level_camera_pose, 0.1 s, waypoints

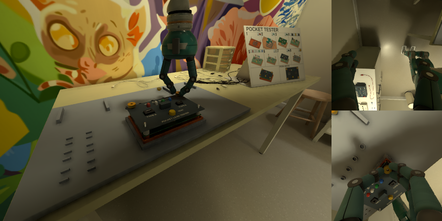R 37 129 338, 3 100 0, 96 -3 -28, 10, tips 0 -14 145, 12 12 146, -12 13 146. L -557 -181 -146, 0 100 0, 86 0 52, 126, tips 0 75 145, 12 -74 147, -12 -74 147. Base. Head -31 31. Camera 205, 0 51 86, 100 0 0
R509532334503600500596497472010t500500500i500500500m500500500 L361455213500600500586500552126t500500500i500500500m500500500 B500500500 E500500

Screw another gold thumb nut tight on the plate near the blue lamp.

R509532335503600499585497447000t500505498i500498499m500497499 E501500
